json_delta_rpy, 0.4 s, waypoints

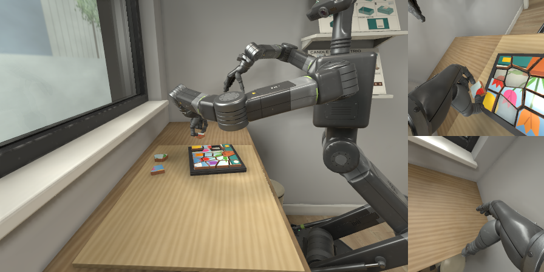R 485 -178 256, 0 0 -100, 97 -26 0, 96, tips 15 -12 123, 21 106 124, 4 106 125, -13 107 122, -28 104 102. L 538 151 88, 1 -1 -100, 16 99 -1, 18, tips 17 -24 107, 17 -68 107, 6 -45 63, -10 -43 56, -22 -42 51. Base. Camera 94 1006 395, 42 -85 -31, -90 -43 -3

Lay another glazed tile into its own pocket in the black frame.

{"right": {"position": {"x": -0.2, "y": -0.3, "z": -0.3}, "thumb": {"thumb_x": -0.3, "thumb_y": -0.9, "thumb_z": -0.2}}, "left": {"position": {"x": -53.3, "y": -18.2, "z": -10.7}, "rotation": {"roll": 0.2, "pitch": 0.5, "yaw": -35.6}, "grip": 0.02, "thumb": {"thumb_x": 0.0, "thumb_y": -3.3, "thumb_z": -1.8}, "index": {"index_x": 0.8, "index_y": 4.5, "index_z": -1.7}, "middle": {"middle_x": 0.0, "middle_y": 0.5, "middle_z": 0.7}, "ring": {"ring_x": -0.2, "ring_y": -0.2, "ring_z": -0.2}, "little": {"little_x": 0.8, "little_y": 0.8, "little_z": 0.7}}, "base": {"forward": 0.0, "left": 0.1, "turn_left": 0.0}}
